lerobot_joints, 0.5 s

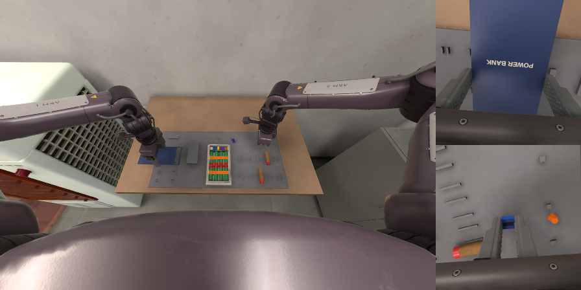R joints 101 35 -126 96 -59 6 -111, 491 -196 41, 0 0 -100, 98 -18 0, 15. L joints 95 56 -111 112 -73 -4 53, 423 250 68, 0 0 -100, 100 -2 0, 87. Torso joints 808. Base. Head 0 58. Camera 126 0 625, 53 0 -85, 0 -100 0
{"right_j1.pos": 101.5, "right_j2.pos": 35.3, "right_j3.pos": -126.4, "right_j4.pos": 95.8, "right_j5.pos": -59.2, "right_j6.pos": 6.1, "right_j7.pos": -110.6, "right_grip.pos": 14, "left_j1.pos": 94.6, "left_j2.pos": 56.5, "left_j3.pos": -110.8, "left_j4.pos": 111.7, "left_j5.pos": -73.4, "left_j6.pos": -3.9, "left_j7.pos": 53.2, "left_grip.pos": 80, "t1.pos": 808.4, "forward.pos": 0.0, "left.pos": 0.0, "turn_left.pos": 0.0, "pan.pos": -0.1, "tilt.pos": 58.0}

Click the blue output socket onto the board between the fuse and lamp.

{"right_j1.pos": 99.3, "right_j2.pos": 29.5, "right_j3.pos": -118.3, "right_j4.pos": 95.3, "right_j5.pos": -65.5, "right_j6.pos": 5.8, "right_j7.pos": -82.1, "right_grip.pos": 10, "left_j1.pos": 94.6, "left_j2.pos": 56.5, "left_j3.pos": -110.8, "left_j4.pos": 111.6, "left_j5.pos": -73.4, "left_j6.pos": -3.8, "left_j7.pos": 53.2, "left_grip.pos": 76, "t1.pos": 808.4, "forward.pos": 0.0, "left.pos": 0.1, "turn_left.pos": 0.0, "pan.pos": -0.1, "tilt.pos": 58.0}
